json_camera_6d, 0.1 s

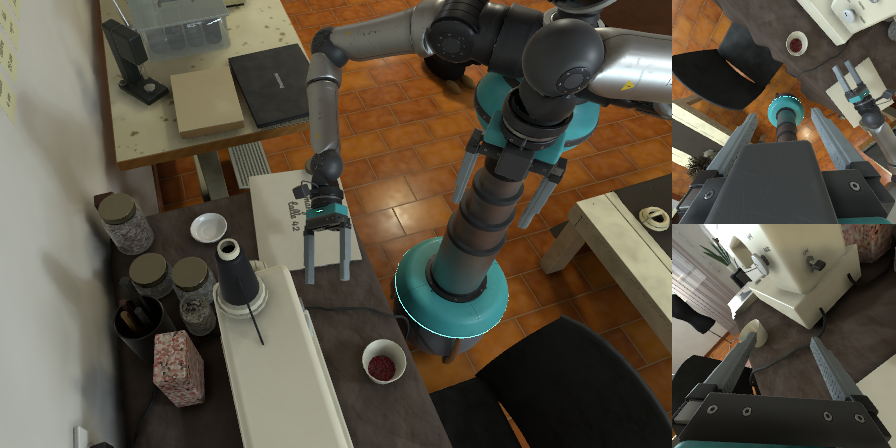R -18 101 925, 0 97 -25, -76 16 63, 80. L 207 -24 635, -2 58 82, -90 -37 24, 80. Camera 895, 2 -58 -82
{"right": {"position": [-0.018, 0.101, 0.925], "rotation": [-0.653, -0.183, -0.735, -0.757, 0.164, 0.632], "gripper": 0.080}, "left": {"position": [0.207, -0.024, 0.635], "rotation": [-0.439, 0.728, -0.527, -0.898, -0.371, 0.237], "gripper": 0.080}}

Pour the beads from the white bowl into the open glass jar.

{"right": {"position": [0.013, 0.132, 0.924], "rotation": [-0.425, -0.239, -0.873, -0.898, 0.237, 0.372], "gripper": 0.080}, "left": {"position": [0.207, -0.024, 0.635], "rotation": [-0.440, 0.728, -0.526, -0.898, -0.371, 0.237], "gripper": 0.080}}
